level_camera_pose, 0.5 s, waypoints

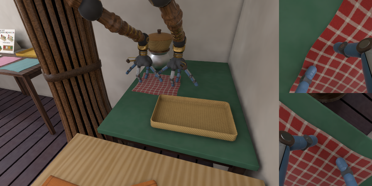R -2 541 1052, -4 100 -7, 52 8 85, 62, tips 0 -36 179, 146 0 158, 3 46 181, -146 0 158. L 220 541 970, -5 100 -7, -52 -9 -85, 62, tips 0 36 179, 145 0 158, -3 -46 181, -146 0 157. Base. Camera 565, -3 54 84, 100 6 0
R499635513496600493552508585062t500500500i500500500m500500500r500500500 L555635493495600493448491415062t500500500i500500500m500500500r500500500 B500500500

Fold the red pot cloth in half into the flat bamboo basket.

R498637509499600499552502585049t500501500i501500500m494486497r499500500 L554636489499600499448498415046m505516496 B500499499
